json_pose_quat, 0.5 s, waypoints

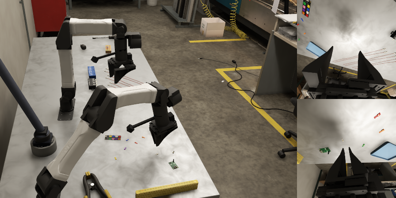R 462 -54 55, 23 6 -97, -31 95 -2, 14. L 294 281 182, 4 -5 -100, -27 96 -6, 75. Camera 275 -1005 865, 13 84 -53, 99 -12 5
{"right": {"position": [0.462, -0.054, 0.055], "rotation": [0.118, -0.157, 0.981, 0.009], "gripper": 0.014}, "left": {"position": [0.294, 0.281, 0.182], "rotation": [0.015, -0.136, 0.990, -0.028], "gripper": 0.075}}

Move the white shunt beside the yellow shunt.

{"right": {"position": [0.467, -0.065, 0.028], "rotation": [0.119, -0.213, 0.970, 0.020]}, "left": {"position": [0.294, 0.282, 0.181], "rotation": [0.014, -0.135, 0.990, -0.026]}}
